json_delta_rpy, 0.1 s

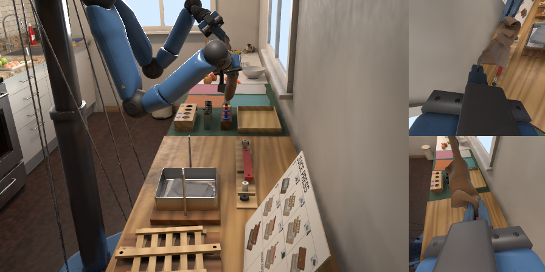R 505 -172 403, 41 78 -46, 91 -35 22, 12. L 522 54 483, 50 -67 -55, -80 -11 -59, 2. Base. Camera 232 -1426 709, 12 91 -40, 99 -14 -3

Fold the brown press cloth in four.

{"right": {"grip": 0.07}, "left": {"position": {"x": 0.2, "y": 0.1, "z": 0.6}, "rotation": {"roll": 0.3, "pitch": 0.0, "yaw": 0.1}, "grip": 0.00}}
